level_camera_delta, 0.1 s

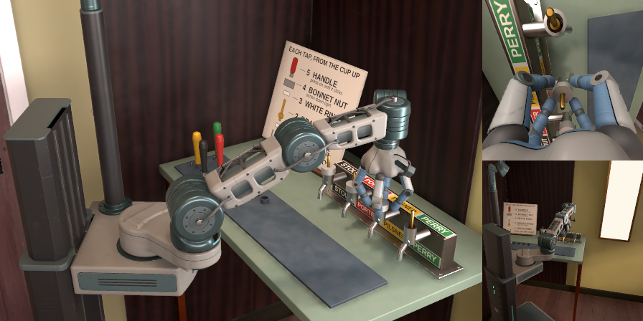R 327 879 1443, 0 100 0, -93 0 37, 44, tips 0 -32 157, 32 0 157, 0 32 158, -32 0 157. Base. Camera 1011, -1 46 89, 100 2 0

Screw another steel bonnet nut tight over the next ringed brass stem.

R500500500500446500501t500500500i500500500m500500500r500500500 B500500500
